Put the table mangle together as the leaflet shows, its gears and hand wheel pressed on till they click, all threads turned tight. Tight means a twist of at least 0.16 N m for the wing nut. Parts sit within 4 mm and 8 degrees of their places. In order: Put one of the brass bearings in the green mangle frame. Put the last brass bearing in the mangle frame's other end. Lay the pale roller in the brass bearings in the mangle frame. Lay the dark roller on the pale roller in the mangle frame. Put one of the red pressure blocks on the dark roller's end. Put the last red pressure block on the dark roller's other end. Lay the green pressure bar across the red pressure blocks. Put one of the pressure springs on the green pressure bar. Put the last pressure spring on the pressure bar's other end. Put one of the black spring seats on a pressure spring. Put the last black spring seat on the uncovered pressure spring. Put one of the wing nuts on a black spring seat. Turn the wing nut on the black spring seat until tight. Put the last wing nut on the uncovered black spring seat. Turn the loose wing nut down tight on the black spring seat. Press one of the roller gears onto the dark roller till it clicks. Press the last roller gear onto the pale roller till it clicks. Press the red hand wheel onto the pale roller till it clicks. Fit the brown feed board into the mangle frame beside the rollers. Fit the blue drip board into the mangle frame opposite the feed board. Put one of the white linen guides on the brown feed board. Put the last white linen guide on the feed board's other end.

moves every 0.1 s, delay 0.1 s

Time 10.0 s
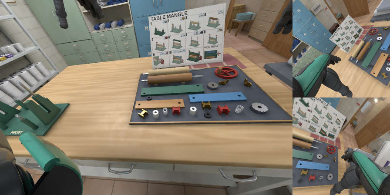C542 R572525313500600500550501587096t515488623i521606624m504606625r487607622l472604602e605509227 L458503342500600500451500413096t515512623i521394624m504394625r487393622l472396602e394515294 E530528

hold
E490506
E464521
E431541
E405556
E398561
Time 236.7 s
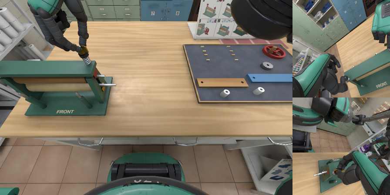C559 R460541314500600501434500425002t516541621i523556623m506561623r490540563l479539557e544508295 L405525304499600501508501400018t517476607i517430607m506457574r490460566l479461560e373520214 E500546

R497499496499511500500t498483505i501511503m501506503r500500502l500500502
R498499496499529499500t500477506i502512503r500500502e530490500
R500501498500543499500t500485503i501504501m500503501r500500501l500500501e542483498
R500500499500548500500t501499500i500499500m500499500e540476493
R499500499500548501500t501505499m500499499e534469487
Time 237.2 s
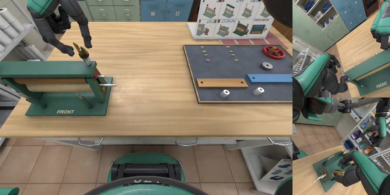C559 R458541313501600500408501460029t514522626i524566626m506566626r490540565l478539559e553505295 L405525304499600501508501400018t517476607i517430607m506457574r490460566l479461560e373520214 E500546

R498499500500548501500
R498500500501548501500e510450472
R498500499501548501500t501503499
R498499499500544500500t501504499
R498500500500537500500e483469474
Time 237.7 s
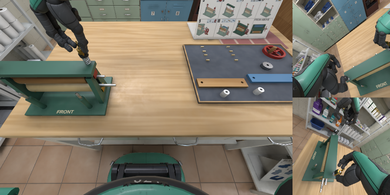C559 R458541313500600500410500544023t514527625i524565625m506565625r490540566l478539559e562483284 L405525304499600501508501400018t517476607i517430607m506457574r490460566l479461560e372520214 E500546

R498500501501531500500t502504499e485484485
R499500501501529500500t504504499m500499500e485492492
R499499501501529500500t505505499e484496495
R499500501500529500500t506505500e482500499
R499500501500529500500t507506500e481503502
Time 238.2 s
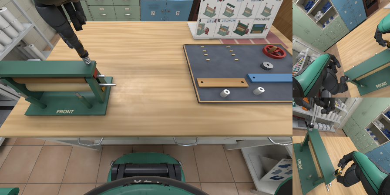C559 R457540313500600500442500582024t511527624i524565625m507567626r490540566l478539559e554474276 L405525304499600501508501400018t517476607i517430607m506457574r490460566l479461560e373520214 E500546

R499500501500529499500t509506500m499497500e479506504
R499500501500523499500t511507499m498496499e483507504
Rt513507499
R501500500500495500500t516508499m498494498
R501500499500476500500t519509499
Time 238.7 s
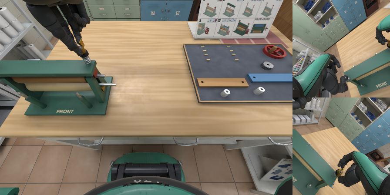C559 R457540313500600500477500597025t506526624i524565625m508568626r490540566l478539559e547476278 L405525304499600501508501400018t517476607i517430607m506457574r490460566l479461560e373520214 E500546

R501500499500463500500t519510499m498493498
R501500499500458500500t517510498m498494498e531522519
R499493498500467500500m498494498
R498482498500484500500
R498475498t506507498m500497499
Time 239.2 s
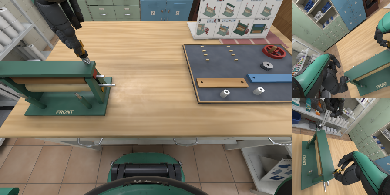C559 R457539313500600500426500568020t521529625i524565625m505563625r490540566l478539559e559485285 L405525304499600501508501400018t517476607i517430607m506457574r490460566l479461560e372520214 E500546

R498475499t503506498m501500500
R500484500t492496501m501504501
R501493500t490494502m501504501
Rt491494502
R500499500
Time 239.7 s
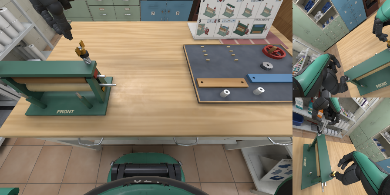C559 R457531313500600500426500567018t518531624i524565625m506564625r490540566l478539559e560484285 L405525304499600501508501400018t517476607i517430607m506457574r490460566l479461560e373520214 E500546

Rt498498500
R507501501500502500500t499496500i500503500m500503500
R521504503500506500500e517496495
R536507506500511501500e528494491
R547508507500515501500
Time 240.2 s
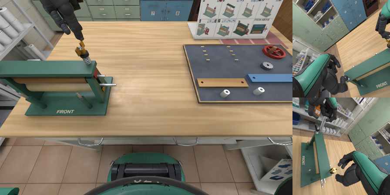C559 R461531313500600500429500570025t515527625i524567625m506567625r490540566l478539559e563483284 L405525304500600501508501400018t517476607i517430607m506457574r490460566l479461560e373520214 E500546

R553509508500517500500
R555510508500517499500
R555511509499517499500e538501483
R555511509499518500500
R555510509500518500500
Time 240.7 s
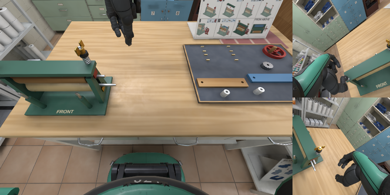C559 R488536317499600500452500588027t515526625i524568625m506567625r490540566l478539559e584483277 L405525304500600501508501400018t517476607i517430607m506457574r490460566l479461560e373520214 E500546

R556510509500517499500
R556510509500517499500e532509480
R555510509500518499500e530510479
R555510508500518499500e529513479
R555511509499518499500e529522483
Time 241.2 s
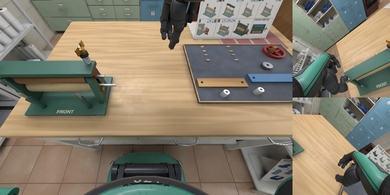C559 R519543322498600500485500599027t515526625i524568625m506567625r490540566l478539559e602488266 L405525304499600501508501400018t517476607i517430607m506457574r490460566l479461560e373520214 E500546

R556510509500518499500e528527484
R556511509500517499500e526526482
R556510509500517499500
R555510509500518499500
R555510509500518499500
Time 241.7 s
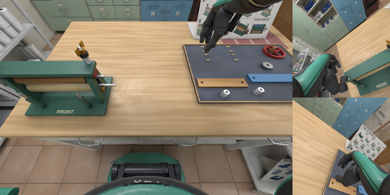C559 R548549326498600500517500599027t515526625i524568625m506567625r490540566l478539559e616501256 L405525304499600501508501400018t517476607i517430607m506457574r490460566l479461560e373520214 E500546

R556511510500518499500
R556511510500518499500
R556510509500518499500
R556510509500517499500
R556511509500517499500
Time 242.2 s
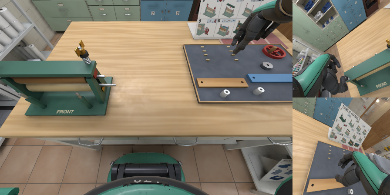C559 R577554331499600501547500588027t515526625i524568625m506567625r490540566l478539559e624513246 L405525304499600501508501400018t517476607i517430607m506457574r490460566l479461560e373520214 E500546

R556510509500518500500
R556510509500518500500
R555510509500518499500
R555511509500517499500
R555510509500517499500
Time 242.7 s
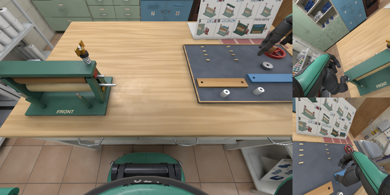C559 R607560335499600500572501569027t515526625i524568625m506567625r490540566l478539559e627520241 L405525304499600501508501400018t517476607i517430607m506457574r490460566l479461560e373520214 E500546

R555510509500518499500
R555510509500518499500e497497506
R555510509500517500500e496495509
R555510509501517500500e496494512
R554510510501518499500e496496516
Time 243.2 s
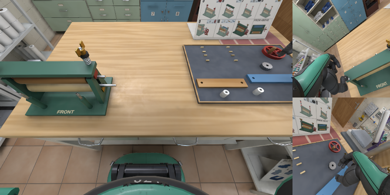C559 R636566339499600500590501543027t515526625i524568625m506567625r490540566l478539559e626520242 L405526304499600501508501400018t517476607i517430607m506457574r490460566l479461560e373520214 E500546

R554509510501518499500e494496521
R554510510500517499500
R553509509500516499500
R548509509500516499500
R540507508501513499500
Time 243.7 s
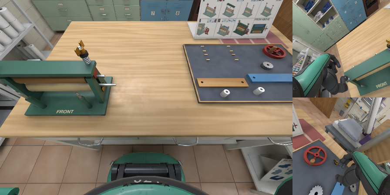C559 R665571343499600500599501513027t515526625i524568625m506567625r490540566l478539559e622518254 L405525304499600501508501400018t517476607i517430607m506457574r490460566l479461560e373520214 E500546

R529505507501510499500
R518503504501506499500
hold
R501499501
hold
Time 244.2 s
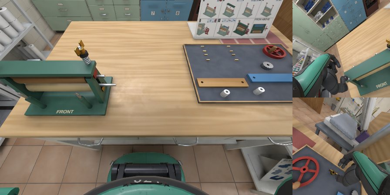C559 R676573345500600501600500500027t515526625i524568625m506567625r490540566l478539559e616519265 L405525304499600501508501400018t517476607i517430607m506457574r490460566l479461560e373520214 E500546

hold
hold
R502511499499501500500
R504523498498502499500
R503528499
R501525500
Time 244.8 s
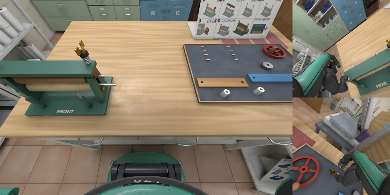C559 R676578345501600499600499499027t515526625i524568625m506567625r490540566l478539559e615521267 L405525304499600501508501400018t517476607i517430607m506457574r490460566l479461560e373520214 E500546

R500521500
R500517499
R500510500
R500504500
hold
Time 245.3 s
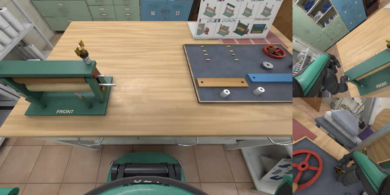C559 R677588344501600499600499499027t515526625i524568625m506567625r490540566l478539559e615525268 L405525304499600501508501400018t517476607i517430607m506457574r490460566l479461560e373520214 E500546

hold
Rt500507500i500495500m500496500
hold
Ri500495500m500496500
Rt500506500i500495500m500496500
Rt500506499i500495500m500496500
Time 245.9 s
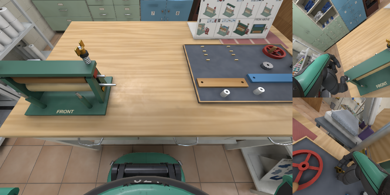C559 R677588344501600499600499499017t515531625i524563625m506564625r490540566l478539559e615525268 L405525304499600501508501400018t517476607i517430607m506457574r490460566l479461560e373520214 E500546

Rt500506499i500495500m500496500
Rt500501499i500499499m500495500
Rt501506498i499497498m500499499
Rt502513496i499494498m500497498r500501498l501500498
Rt502518494i498492498m500495497r500500497
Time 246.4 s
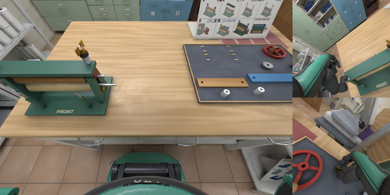C559 R677588344501600499600499499012t515533625i524560625m506559626r490540566l478539559e615525268 L405525304499600501508501400018t517476607i517430607m506457574r490460566l479461560e373520214 E500546

R500493500l501500497
R500482500t502515495i498491497m500494497r500500497e501491499
R498468499r500500497l501500497e503485496
R495457499500498500500t502512497i499491497m500495498e504480491
R485458497500493500500r500500497l500500498e511481481
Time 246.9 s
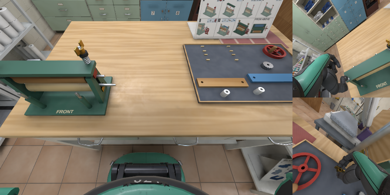C559 R676581344501600499600499499010t515535624i524560626m506560625r491540562l479539556e615522267 L405525304499600501508501400018t517476607i517430607m506457574r490460566l479461560e372520214 E500546

R469471495499487500500l500500498
R457483493500482500500t502513496r499500497l500500498
R453490493500480500500t502515495m499494497r499501498l500501498
R452491494500480501500t502517494i498491497m499493497
R452491494499480501500t503517494i498490497r500501499
